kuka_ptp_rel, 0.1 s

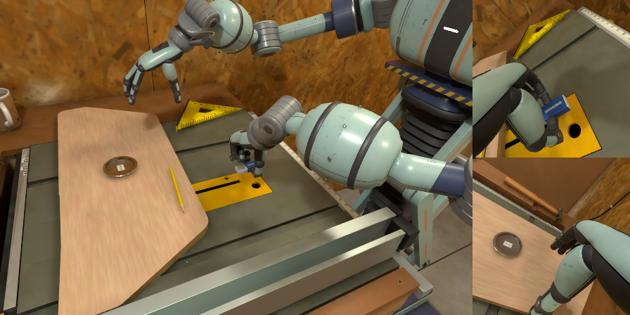R joints 59 38 -43 89 35 -81 39, 689 -279 148, 8 -1 -100, 99 -14 8, 94, tips 14 -8 124, 21 101 126, 4 101 125, -12 102 122. L joints 70 17 -81 83 85 -56 -26, 531 -77 33, 1 1 -100, -7 100 1, 8, tips 18 -30 107, 18 -62 108, 6 -44 66, -10 -41 58. Torso joints 442. Camera 823 417 488, -38 -71 -59, -90 43 6

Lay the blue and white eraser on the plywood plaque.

R: PTP_REL {A1 0.01, A2 -0.03, A3 -0.01, A4 -0.08, A5 0.00, A6 0.03, A7 -0.03}
L: PTP_REL {A1 0.61, A2 0.24, A3 0.86, A4 -2.23, A5 -0.14, A6 -0.15, A7 0.82}
L: GRIP(0.0)
L: SET_middle({middle_x 0.0, middle_y 0.0, middle_z -1.4})
